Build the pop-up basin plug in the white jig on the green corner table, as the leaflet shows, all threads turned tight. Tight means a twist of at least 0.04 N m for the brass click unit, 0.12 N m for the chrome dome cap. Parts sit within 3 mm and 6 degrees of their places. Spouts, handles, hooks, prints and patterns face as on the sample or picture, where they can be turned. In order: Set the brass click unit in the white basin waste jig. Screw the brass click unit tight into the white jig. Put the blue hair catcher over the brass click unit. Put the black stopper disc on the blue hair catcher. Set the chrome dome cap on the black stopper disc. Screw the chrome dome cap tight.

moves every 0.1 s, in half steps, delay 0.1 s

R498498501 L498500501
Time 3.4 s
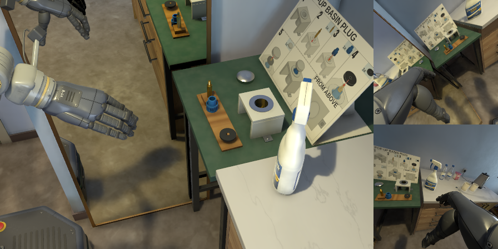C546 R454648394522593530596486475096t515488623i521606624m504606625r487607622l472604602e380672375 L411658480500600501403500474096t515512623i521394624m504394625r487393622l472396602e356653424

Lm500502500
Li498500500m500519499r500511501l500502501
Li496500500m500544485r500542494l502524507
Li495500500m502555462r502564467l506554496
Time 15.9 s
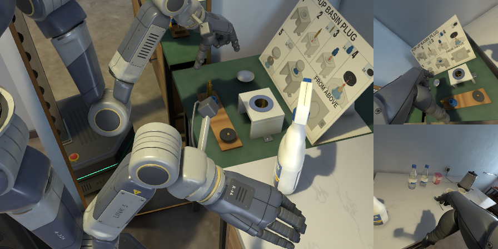C546 R528648340527593525589486457096t515488623i521606624m504606625r487607622l472604602e452672336 L514657456501600505416504445072t515512623i515394624m506457575r490460566l479460559e449667418

L486540539500468507500e480518556
L481542535500470507500e475516548
L478540530501474506500e473512540
L480536524501478506500e476510531
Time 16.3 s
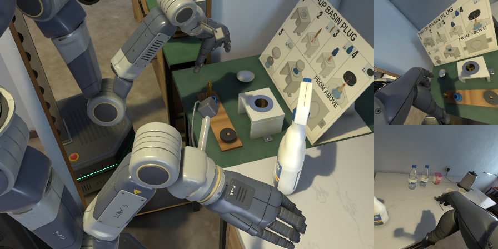C546 R528648340527593525589486457096t515488623i521606624m504606625r487607622l472604602e452672336 L510666464494600505431500427072t515512623i515394624m506457575r490460566l479460559e445671431

L481532519499482505500e481506523
L484524512499486505500e486504516
L490516506499490503500e490502511
L495506503
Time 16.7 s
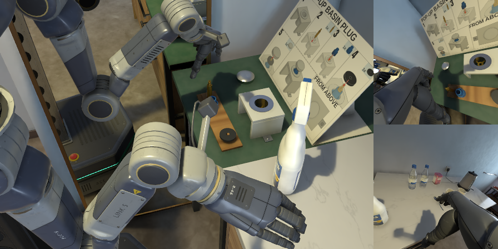C546 R528648340527593525589486457096t515488623i521606624m504606625r487607622l472604602e452671336 L507673468489599504441497419072t515512623i515394624m506457575r490460566l479460559e440673436

hold
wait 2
L497500499
L498502501502500499500t500492501i500508501
L499504503505498497500t500488501i500511501
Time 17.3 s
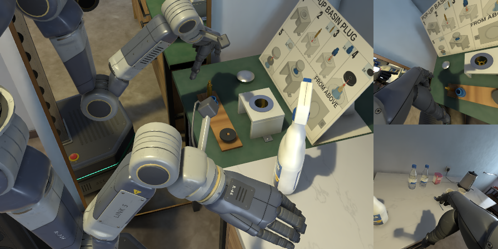C546 R528648340527593525589486457096t515488623i521606624m504606625r487607622l472604602e452671336 L506673468490599504442497419071t515512623i515395624m506457575r490460566l479460559e439673437

L498508504504498495500t500488501i500512501
L500510507502496496500t500487500i500513500
L501514509498494497500t500487500i500514500
L502518511498492497500t500487500i500513500
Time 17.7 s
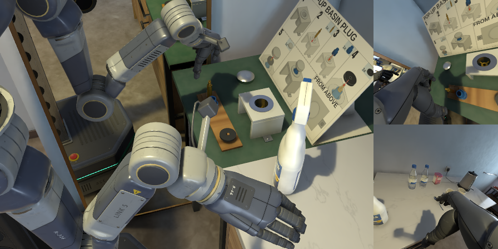C546 R528648340527593525589486457096t515488623i521606624m504606625r487607622l472604602e452671336 L507675469492600506444500417047t515496624i516412625m506457575r490460566l479460559e436674437

L501520513498490497500t500488500i500513500
L502522515497488495500t500489500i500512500
L503522512496486493500t500491500i500505500
L503524512497486495500t500492500i500504500
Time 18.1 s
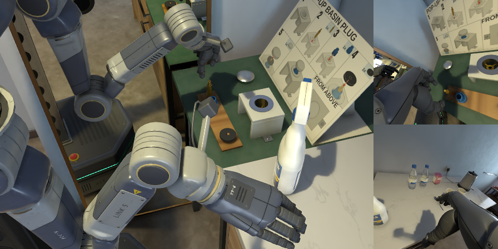C546 R528648340527593525589486457096t515488623i521606624m504606625r487607622l472604602e452671336 L508680472495600503451500413024t515481624i516428625m506457575r490460566l479460559e435674437

L503522512499488494500t500498499i500505499m500500499r500500499
L502520511500490496500t501485496i502519495m500500497r500500497l500500498
L500518507498492497500t500497499i500503499m501500500r500500499l500501500
L499516505498494497500t501484496i501512496m500500499r500500498l500500499
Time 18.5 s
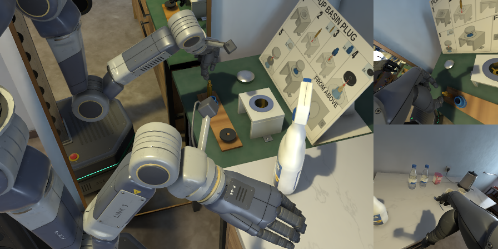C546 R528648340527593525589486457096t515488623i521606624m504606625r487607622l472604602e452671336 L509685474498600501459500409008t516471623i517439623m506457573r490460565l479460558e433674438

L499514505501496497500t499506502i498491503m500500502r500500501l500500501
L499510503499496498500l500500501
L498506501
Lr500500501
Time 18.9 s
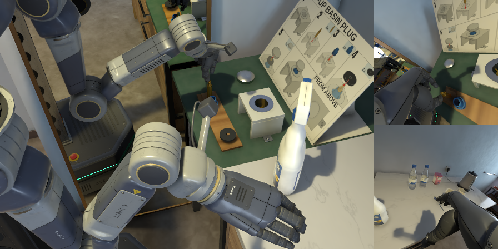C546 R528648340527593525589486457096t515488623i521606624m504606625r487607622l472604602e452671336 L509688475500600500462500408013t515473624i515433625m506457574r490460565l479461559e431674438

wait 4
L497498499
hold
L497498499
hold
hold
L500512500t500499500i500501500
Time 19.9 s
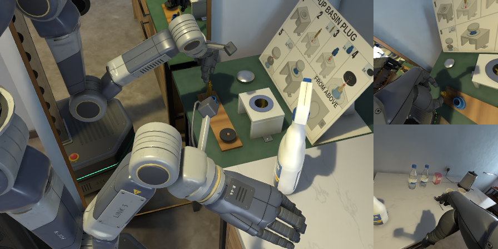C546 R528648340527593525589486457096t515488623i521606624m504606625r487607622l472604602e452671336 L509688475500600500462500408016t515475624i515432625m506457575r490460566l479461560e431674438

L500526500t500497500i500503500
L500534500t501496499i501505499m500500499r500500499
L498536501t500497500i500503500r499500500
L497532499502498499500t500496500i500505500
